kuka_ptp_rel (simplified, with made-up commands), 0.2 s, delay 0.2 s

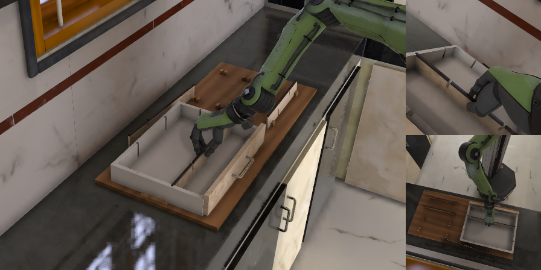R joints -53 86 93 -32 126, 345 -596 60, 13 -4 -99, 66 -74 11, 5, tips 16 36 124, 22 57 126, 4 55 124, -13 52 122. Torso joints 751. Base. Camera 1070 476 1017, -46 -68 -57, -85 52 5

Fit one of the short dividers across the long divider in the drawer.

PTP_REL {A1 0.04, A2 -0.05, A3 -0.03, A4 0.04, A5 -0.06}
GRIP(22.0)
SET_thumb({thumb_x -0.6, thumb_y 1.4, thumb_z -0.3})
